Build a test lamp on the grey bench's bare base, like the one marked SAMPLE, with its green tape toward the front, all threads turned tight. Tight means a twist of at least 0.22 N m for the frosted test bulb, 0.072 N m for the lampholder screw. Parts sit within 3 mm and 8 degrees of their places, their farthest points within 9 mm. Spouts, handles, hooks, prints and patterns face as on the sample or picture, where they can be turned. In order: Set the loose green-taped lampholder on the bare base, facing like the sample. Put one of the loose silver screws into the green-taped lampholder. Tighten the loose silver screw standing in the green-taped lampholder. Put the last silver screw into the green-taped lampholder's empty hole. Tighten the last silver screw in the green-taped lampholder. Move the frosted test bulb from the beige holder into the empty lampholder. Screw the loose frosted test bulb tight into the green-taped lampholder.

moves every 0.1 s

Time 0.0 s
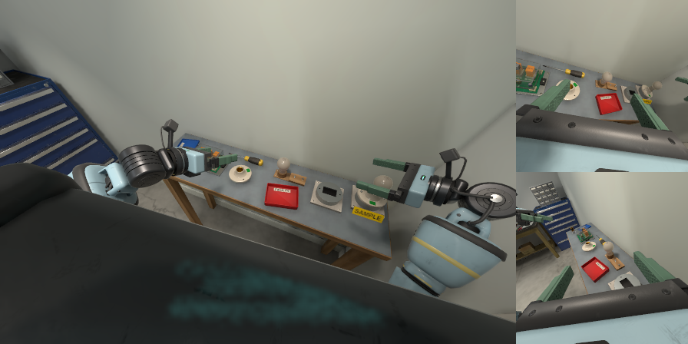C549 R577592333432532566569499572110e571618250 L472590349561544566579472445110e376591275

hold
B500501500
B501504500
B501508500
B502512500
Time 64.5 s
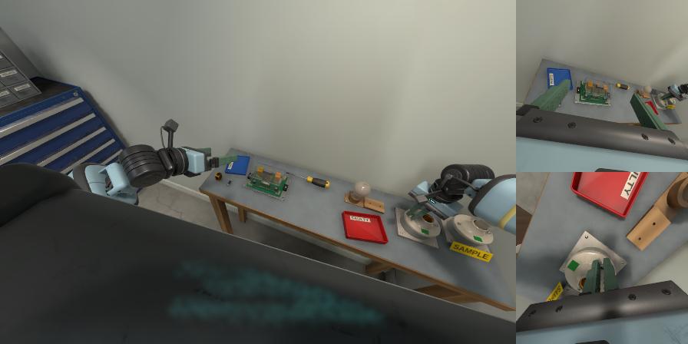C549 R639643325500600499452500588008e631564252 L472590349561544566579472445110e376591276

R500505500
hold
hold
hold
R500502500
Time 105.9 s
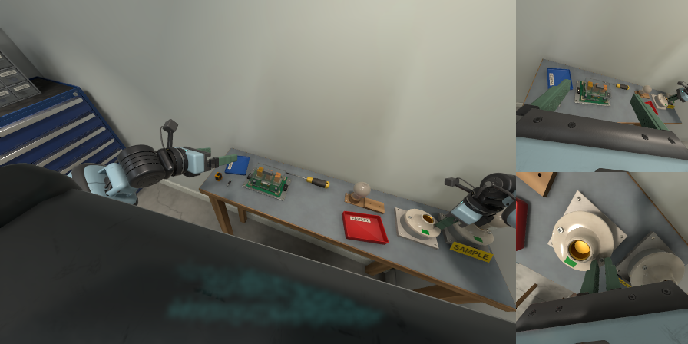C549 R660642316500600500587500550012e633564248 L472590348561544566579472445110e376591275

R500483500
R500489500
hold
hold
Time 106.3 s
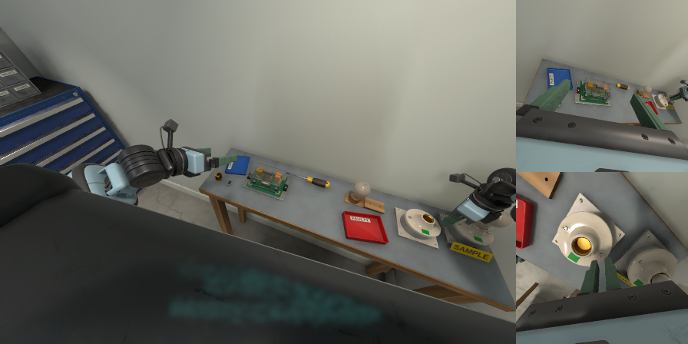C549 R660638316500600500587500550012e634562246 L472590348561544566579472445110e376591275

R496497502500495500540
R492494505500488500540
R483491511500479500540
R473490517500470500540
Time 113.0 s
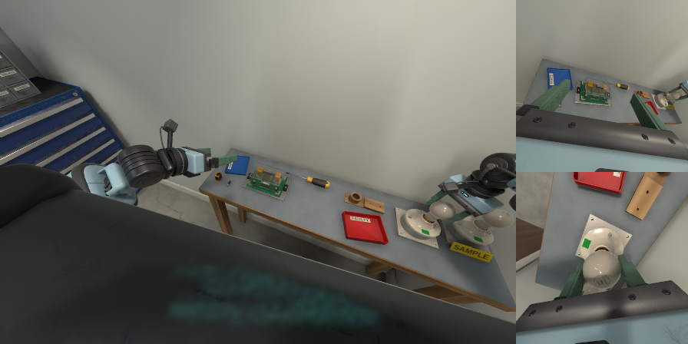C549 R650629321500600501484499599058e635557247 L472590348561544566579472445110e376591275

R500501501499559499500
R500501501499560499500
R500501501499560500500
R500501501499560500500
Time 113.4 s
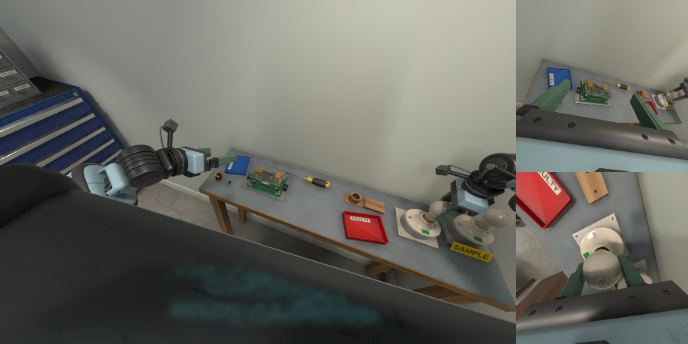C549 R650629321500600501565500576058e635557247 L472590348561544566579472445110e376591275

R500501502499560500500e498498503
R500501502500560500500
R500501502500559500500
R500501502500559500500
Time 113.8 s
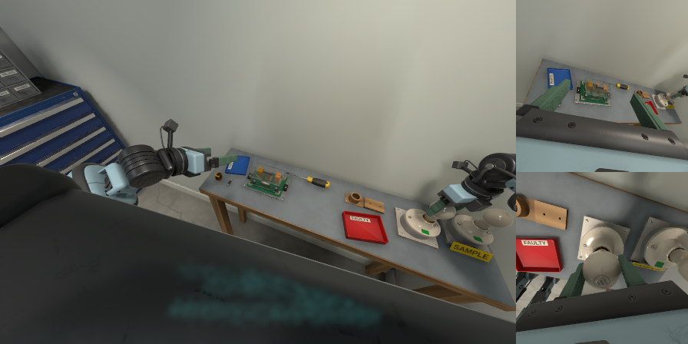C549 R650629321500600500600500499058e635557247 L472590348561544566579472445110e376591276

R501501502500560500500
R501501502500560499500
R501501502500560499500
R501501501500559499500
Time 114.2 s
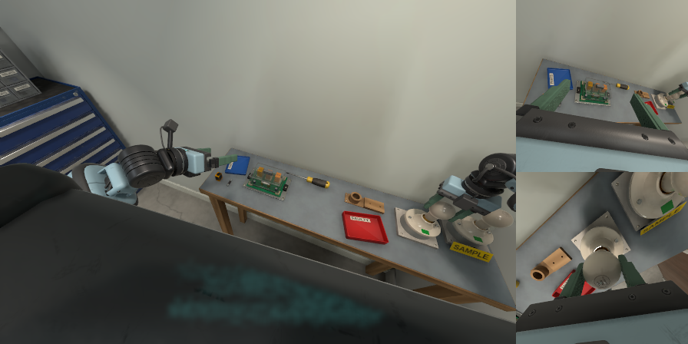C549 R650629321500600500563500423058e635558247 L472590348561544566579472445110e376591276

R501501501500559499500e499498501
R501501501499560499500
R501501501499560499500
R501501501499560499500
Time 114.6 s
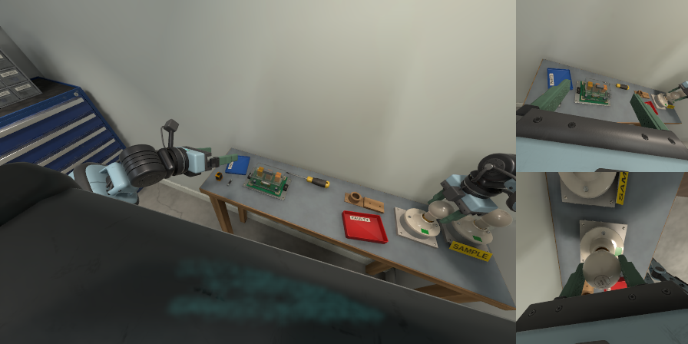C549 R650630321500600501482501402058e635558248 L473590349561544566579472445110e376591276

R501501501499560499500
R501501500499560500500
R501501500499558500500
R500501500500554500500
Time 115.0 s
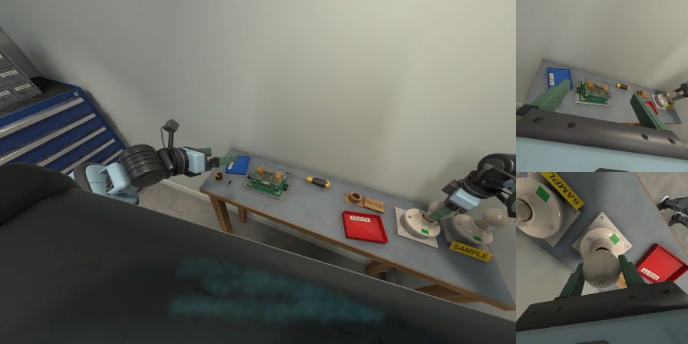C549 R650630321500600500413500450058e635559247 L472590349561544566579472445110e376591276

R500501501500546500500
R500501501500527500500
hold
R500500500500501500500
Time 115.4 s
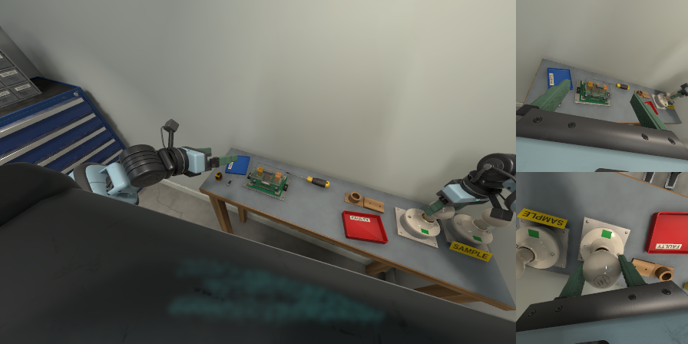C549 R650630321500600500400500491058e634559247 L472590349561544566579472445110e376591276

hold
R500500500500497500510
R500500501500482500509e500496502
R500500501500465500500
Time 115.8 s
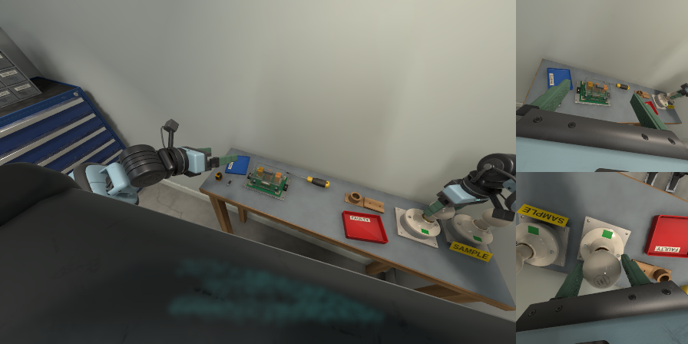C549 R650630321500600500402500480067e634558247 L472590349561544566579472445110e376591276

R500500500500452501500
R500501499500444501500
R500500500500441500500
R500500500500441500500
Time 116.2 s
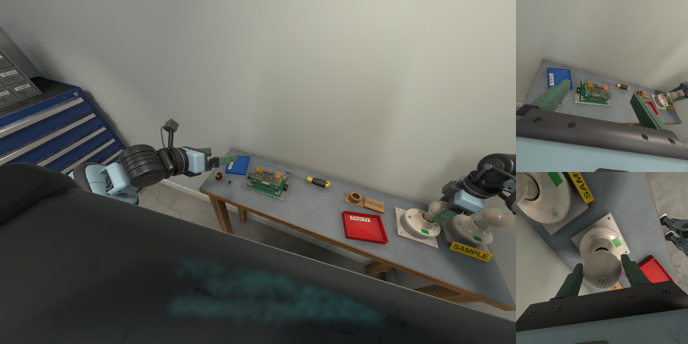C549 R650630321500600500444500417067e634558247 L472590349561544566579472445110e376591276

R500500500500441500500
R500500500500441501500
R500500500500441501500
R500500500500441500500
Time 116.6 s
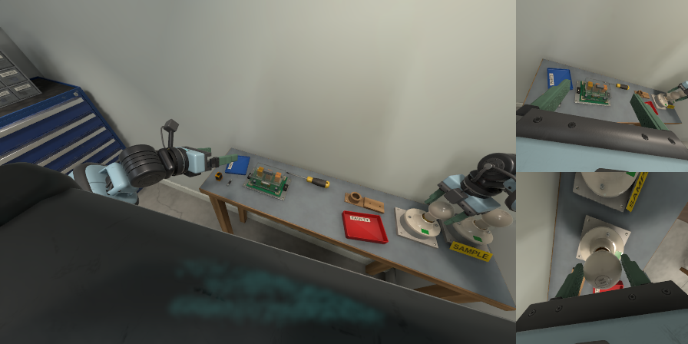C549 R650630321500600500527500404067e634558248 L472590349561544566579472445110e376591276

R500500500500441500500
R500500500500441501500
R500500500500441501500e501496500
R500500500501441501500
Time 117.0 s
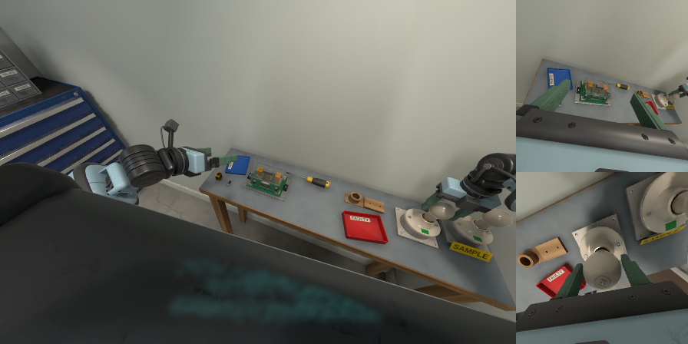C549 R650630321500600500591500459067e634558248 L472590349561544566579472445110e376591275

R500500500501441500500
R500500500500441500500
R500500500500441500500
R500500500500441501500
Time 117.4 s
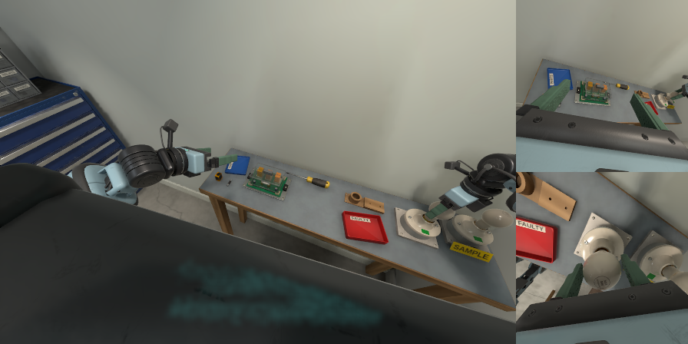C549 R649630321500600500590500544067e635557247 L472590348561544566579472445110e376591275

R500500500500441501500
R500500500500441501500
R500500500500441500500
R500500500500441500500
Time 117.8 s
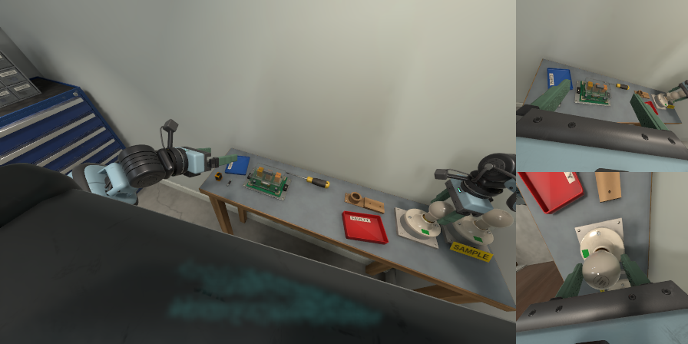C549 R649630321500600500524500597067e635558247 L472590348561544566579472445110e376591275

R500500500500441500500
R500500500500441501500e500497501
R500501500500441501500
R500500500500442500500
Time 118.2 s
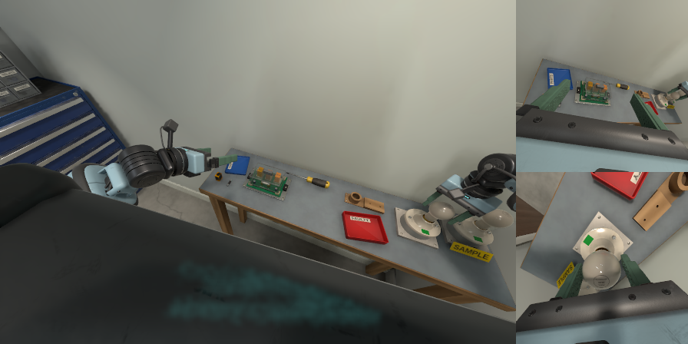C549 R650630321500600500441500581067e635557247 L472590348561544566579472445110e376591275

R500500500500447500500
R500500500500456501500
R500500500500474501500
R500500500500491500500
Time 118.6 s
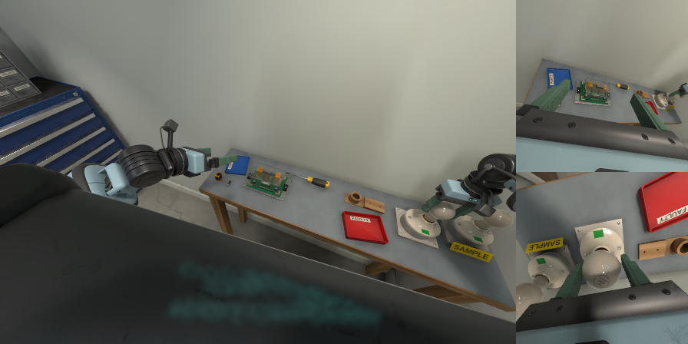C549 R649630321500600500405500532067e635557247 L472590348561544566579472445110e376591275

hold
hold
R500500500500500500496
hold
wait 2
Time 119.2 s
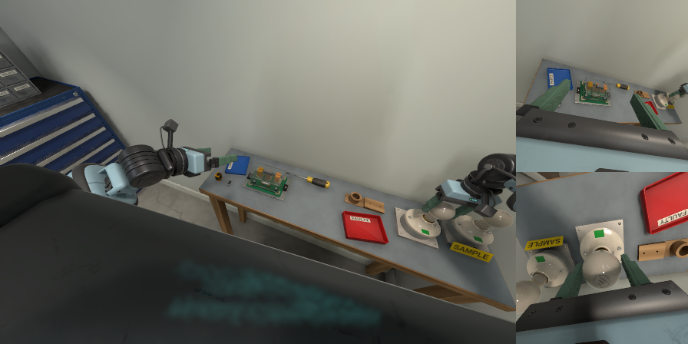C549 R650630321500600500405500530067e635557247 L472590348561544566579472445110e376591275

hold
hold
R500500500500500500496
hold
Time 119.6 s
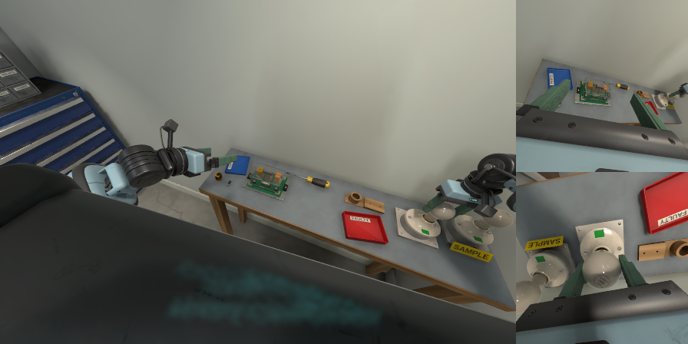C549 R650630321500600500405500531059e635557247 L472590348561544566579472445110e376591275

R500500500500500500496
hold
R500500500500500500496
hold
R500500500500510500500
R500500500500527500500
R500500500500543500500
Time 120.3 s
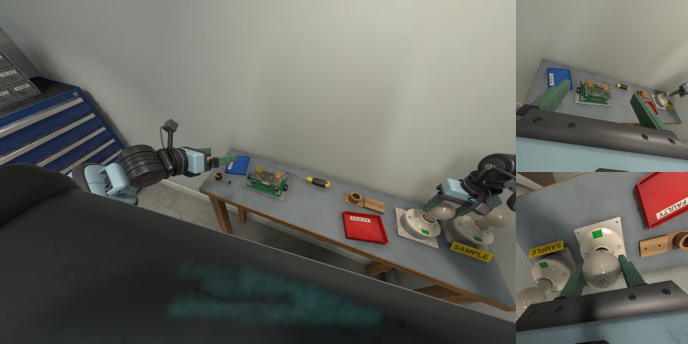C549 R650630321500600500412500547058e635557247 L472590348561544566579472445110e376591275

R500500500500552499500
R500500500500557499500
R500500500499559499500e499497502
R500500500499559499500
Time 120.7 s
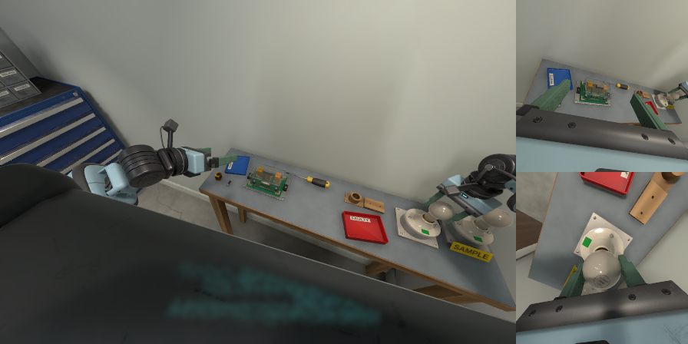C549 R650630321500600500474499596058e635557247 L472590348561544566579472445110e376591275

R500500500499559499500
R499500501499559500500
R499500501499559500500
R499500501499559500500
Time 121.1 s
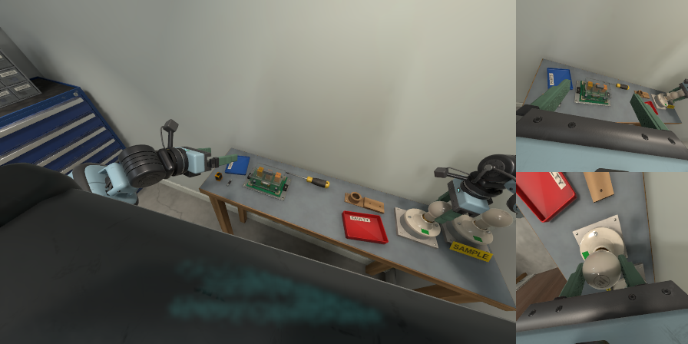C549 R650630321500600501557499582058e635558247 L472590349561544566579472445110e376591276

R499500501499559500500
R500500501499560500500
R500500501499559500500
R500500501500559500500e499498502
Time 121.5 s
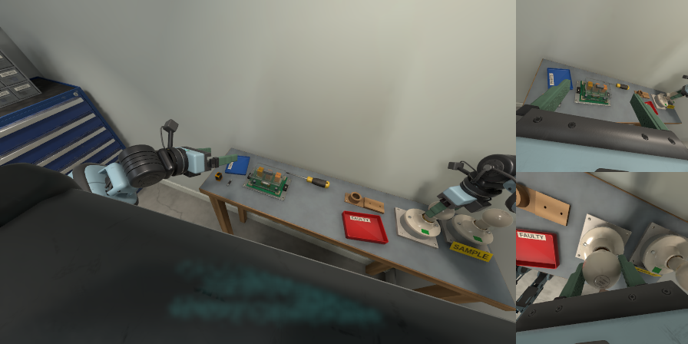C549 R650630321500600500600500509058e635558247 L472590349561544566579472445110e376591276

R500500502500559500500
R500500502500559500500
R500500502500559499500
R500500501500559499500
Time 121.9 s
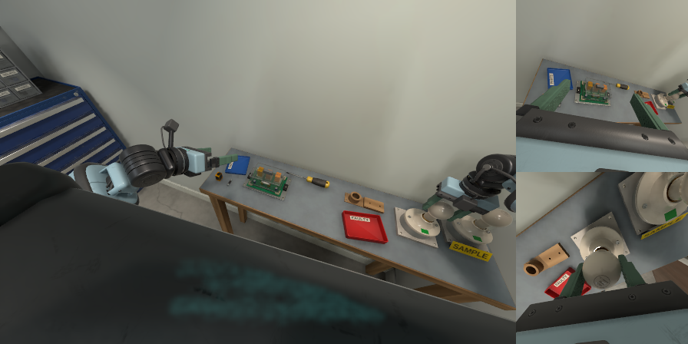C549 R650631321500600500571500430058e634558248 L472590349561544566579472445110e376591276

R501500501500559499500
R501500501500559499500
R501500501499559499500
R501500501499559499500e500498502
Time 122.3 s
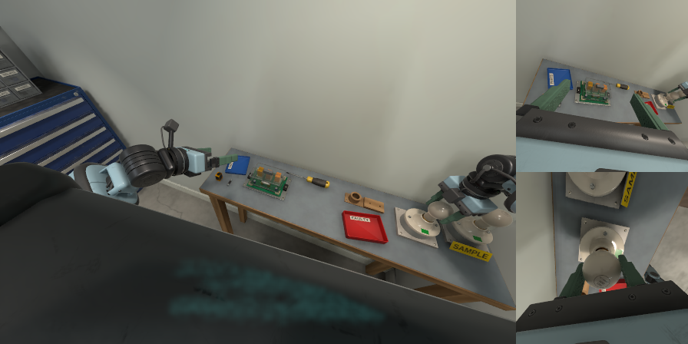C549 R650631321500600501492501400058e635559247 L472590349561544566579472445110e376591276

R501500501499560499500
R501500500499560500500
R501500500499559500500
R500500500499556500500
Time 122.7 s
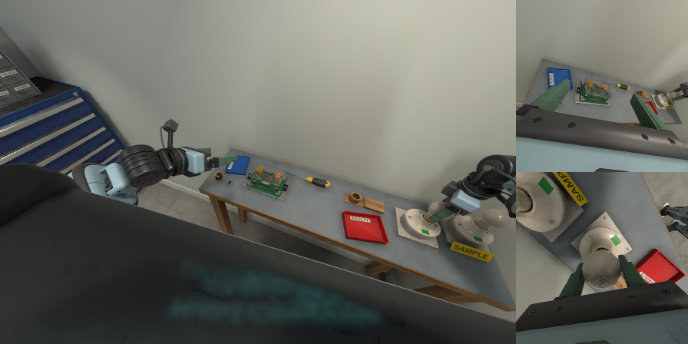C549 R650631321500600500418501442058e635558247 L472590348561544566579472445110e376591275

R500500500499550500500
R500500500500536500500
R500500500500517500500
hold
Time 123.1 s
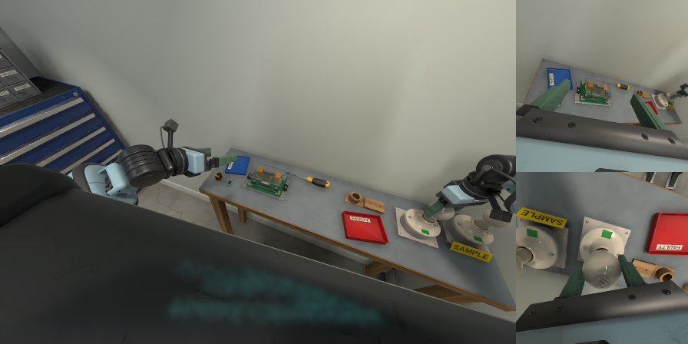C549 R650631321500600500400500491058e634559247 L472590348561544566579472445110e376591275

hold
R500500500500482500510
R500500500500463500509
R500500500500452501500
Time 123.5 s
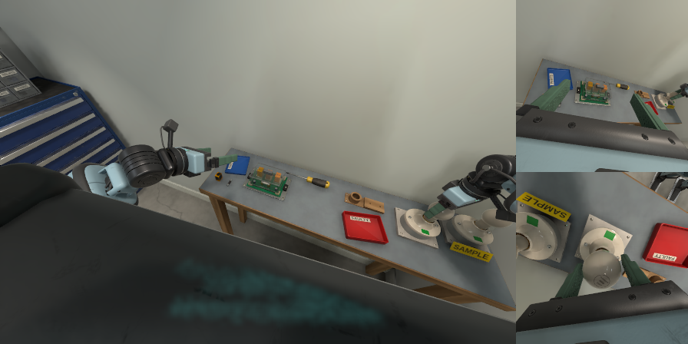C549 R650631321500600500406500466067e634559247 L472590348561544566579472445110e376591275

R500500500500446501500
R500500500500443500500e500496501
R500500500500443500500
R500499500500443500500
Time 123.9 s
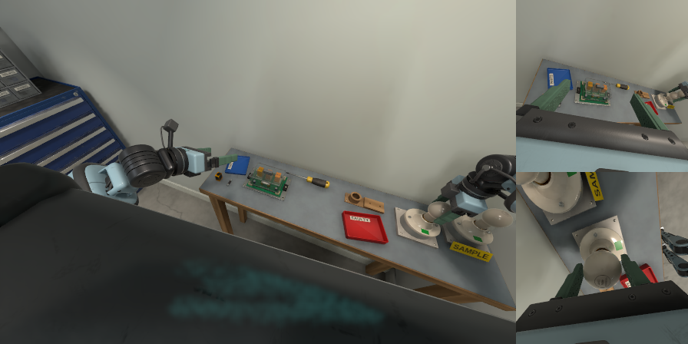C549 R650631321500600500460500408067e634558248 L472590349561544566579472445110e376591276

R500501500500443501500
R500500500500443501500
R500500500500442500500
R500500500500442500500
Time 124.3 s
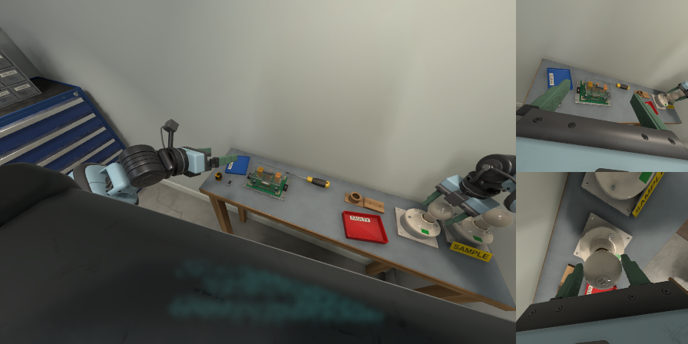C549 R650631321500600500542500409067e634558248 L472590349561544566579472445110e376591276

R500500500500443501500
R500500500500443501500
R500500500501443500500
R500500500501443500500
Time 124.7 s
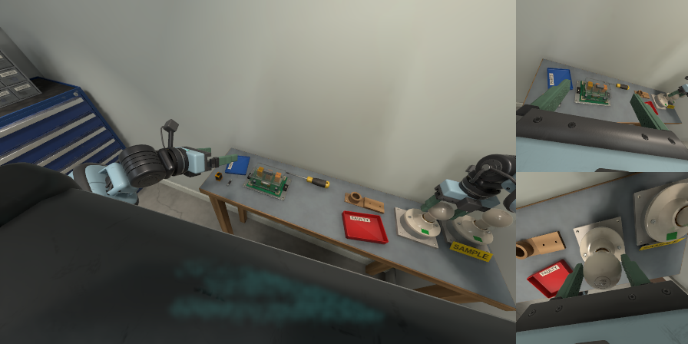C549 R650631321500600500596500472067e634558247 L472590349561544566579472445110e376591275

R500500500500443501500e500496501
R500500500500443501500
R500499501500443500500
R500500500500443500500
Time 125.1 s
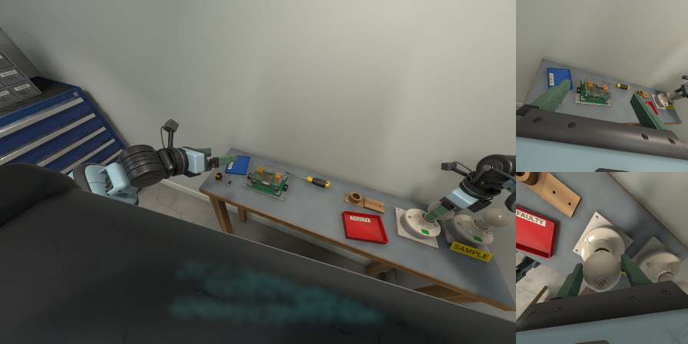C549 R650631321500600500585500553067e634558248 L472590349561544566579472445110e376591275

R500500500500443501500
R500500500500443501500
R500500500500443500500
R500500500500443500500
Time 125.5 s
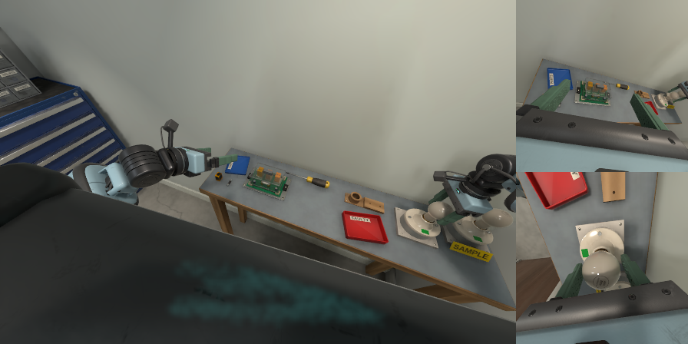C549 R649631321500600500517500599067e634558248 L472590349561544566579472445110e376591275

R500500499500444501500
R500500500500448501500
R500500500500457500500
R500500500500474500500
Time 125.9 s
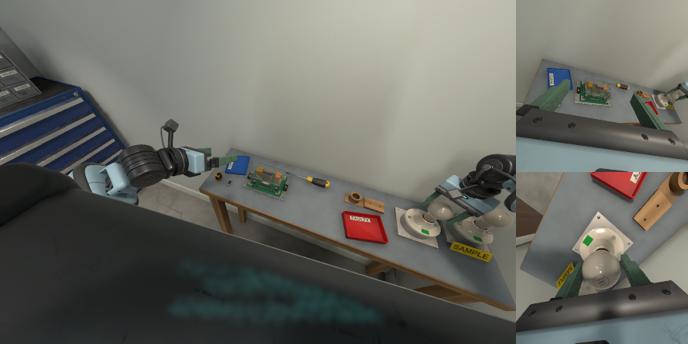C549 R649631321500600500445500584067e634558248 L472590349561544566579472445110e376591276

hold
hold
hold
R500500500500500500496
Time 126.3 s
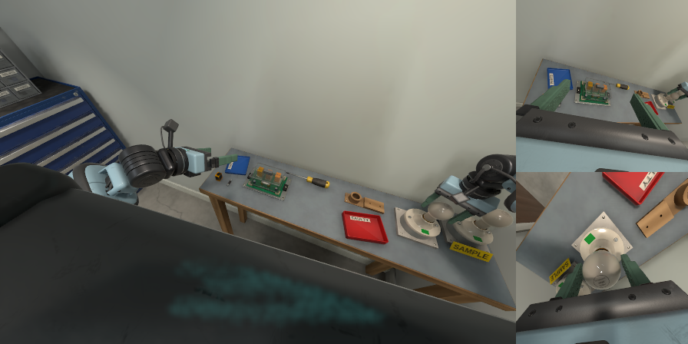C549 R650631321500600500439500579067e634558248 L472590349561544566579472445110e376591276

hold
R500500500500500500496
hold
R500500500500500500496
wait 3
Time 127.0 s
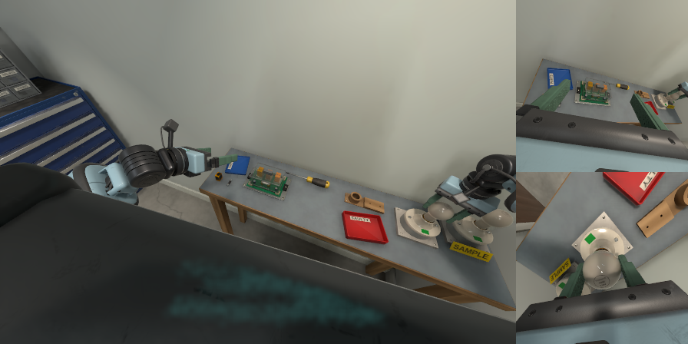C549 R650631321500600500438500579058e634558247 L472590349561544566579472445110e376591276

R500500501500510500496
R500500501500527500500
R500500500500542499500e500497501
R500500500500551499500
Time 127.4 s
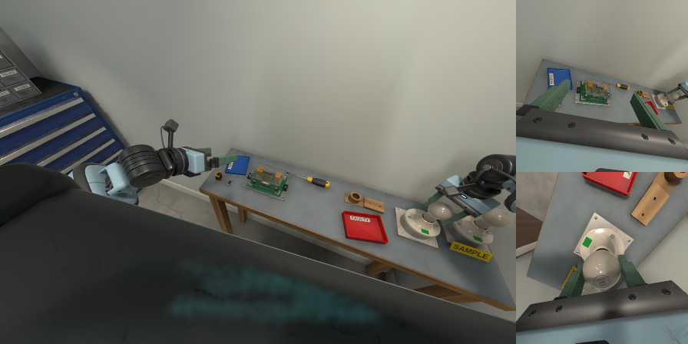C549 R650631321500600500470500595058e634558248 L472590349561544566579472445110e376591276

R500500500500555499500
R500500501500557500500
R500500501500557500500
R500500501500557500500
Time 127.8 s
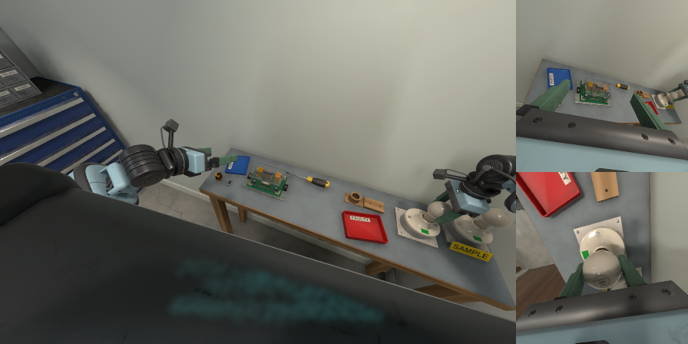C549 R650631321500600500549500587058e634558248 L472590349561544566579472445110e376591276

R500500501499557499500
R500500501499557499500
R500499501500557500500
R500499501500558500500e501497500
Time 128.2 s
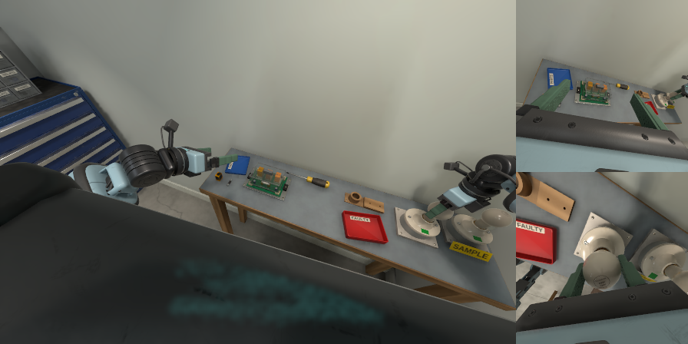C549 R650631321500600500598500521058e634559248 L472590349561544566579472445110e376591276

R500499501500558499500
R500499501500557499500
R500499501500558499500
R500499500500560499500
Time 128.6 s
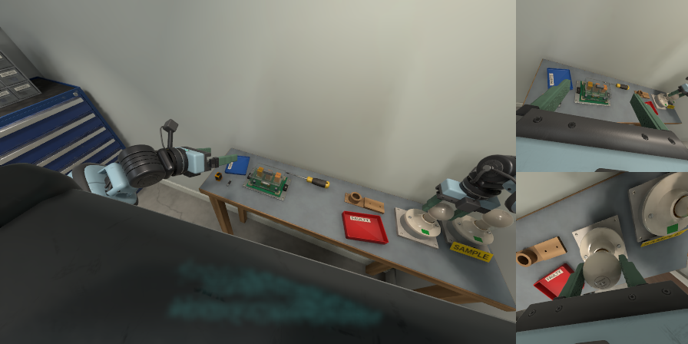C549 R650631321500600500582500443060e634558247 L472590348561544566579472445110e375591275

R499499499499561500500
R498499499500561500500
R499500500500562499506
R500500501500562499500
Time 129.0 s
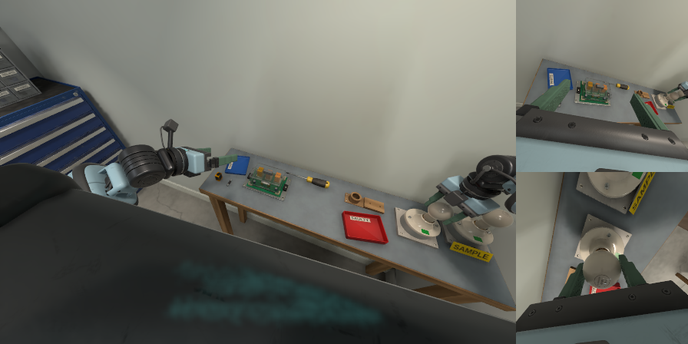C549 R649631321500600500513500401060e635558247 L472590348561544566579472445110e376591276

R500500501500562500500e499498502
R500500501500562500500
R500500501500561500500
R500500500500561500500
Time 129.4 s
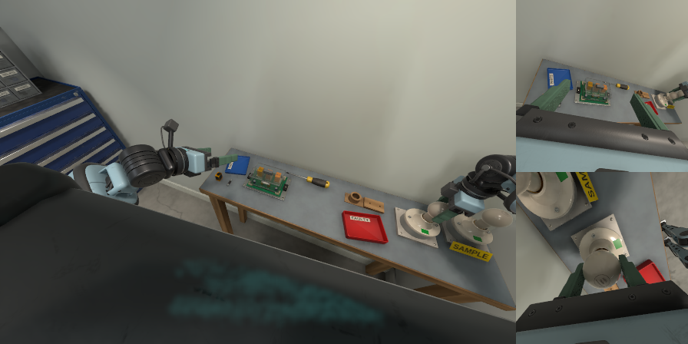C549 R650631321500600500434500425060e634558248 L472590349561544566579472445110e376591276

R501500500500558500500
R501500500500553499500
R501500499499539499500
R500500500500520500500
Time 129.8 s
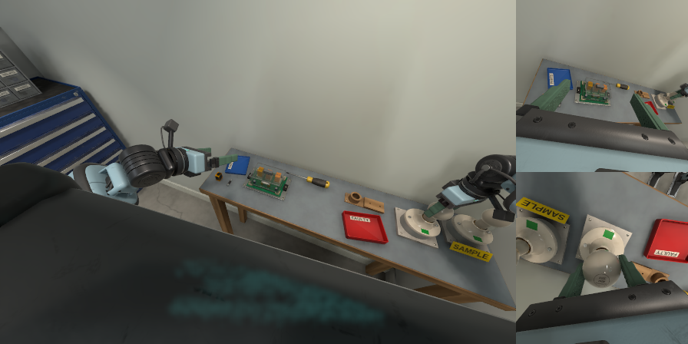C549 R650631321500600500401501484060e634559248 L472590349561544566579472445110e376591276

hold
R500500500500504500506
hold
hold
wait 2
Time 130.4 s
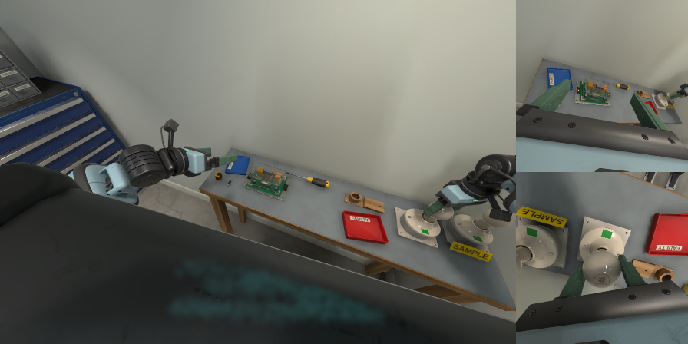C549 R650631321500600500401500489058e634559247 L472590349561544566579472445110e376591276

R500500500500503500522
hold
R500500500500502500500
hold
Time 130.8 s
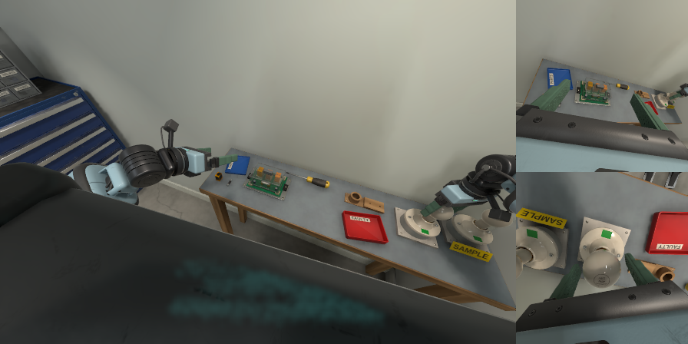C549 R650631321500600500400500491080e634559247 L472590349561544566579472445110e376591276

R500498500500499500500
R500494500500496500500
R500486500500492500500
R500477499500487500500
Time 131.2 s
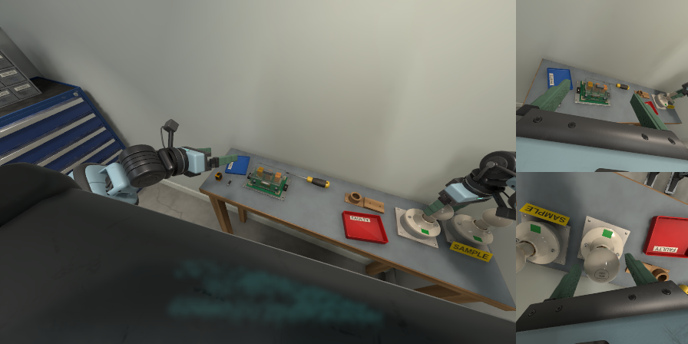C549 R649627321500600500402500482080e635558247 L472590349561544566579472445110e376591276

R498471495500481500500
R496468490500476500500
R493470483500474501500
R491475478500475501500
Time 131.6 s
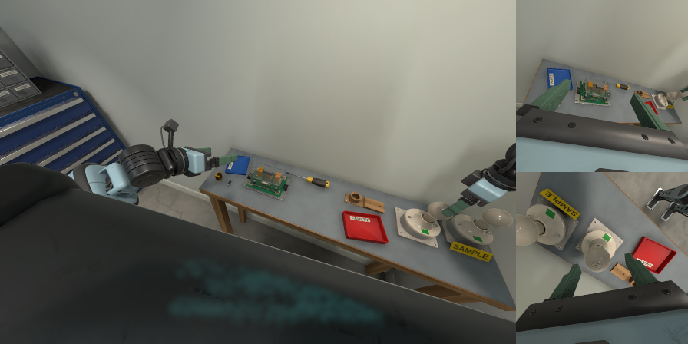C549 R647614316500600501414500450080e638552241 L472590349561544566579472445110e376591276

R491483478499480500500
R492489484499486500500
R495494491500492500500
R498498496
